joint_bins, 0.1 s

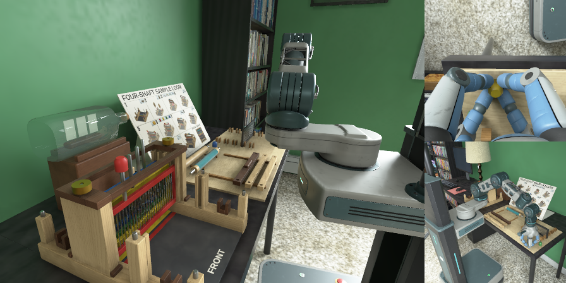R joints -2 96 55 69 0 55 -129, 199 -487 27, 0 -1 -100, 81 59 0, 15, tips 0 -16 156, 17 0 157, 0 18 157, -17 0 156. Torso joints 507. Base. Camera 268 679 388, 23 -92 -33, -97 -25 2

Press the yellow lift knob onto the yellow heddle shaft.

128 128 128 128 128 128 128 0 128 127 129 130 128 130 128 129 130 127 128 130 128 128 128 128
